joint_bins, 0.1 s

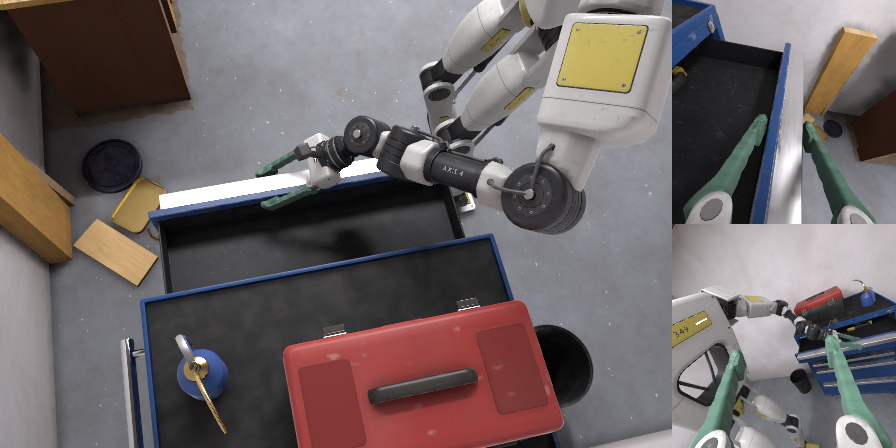R joints 78 47 -54 95 -56 56 -113, 476 -118 446, -32 94 -10, 91 27 -31, 124. L joints 58 54 -85 102 10 -47 -100, 622 341 69, 81 0 -59, 1 -100 0, 53. Torso joints 558. Camera 633 893 1256, -10 -35 -93, -98 20 3

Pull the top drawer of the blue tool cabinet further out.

128 128 128 128 128 128 128 255 128 127 128 128 128 127 128 90 128
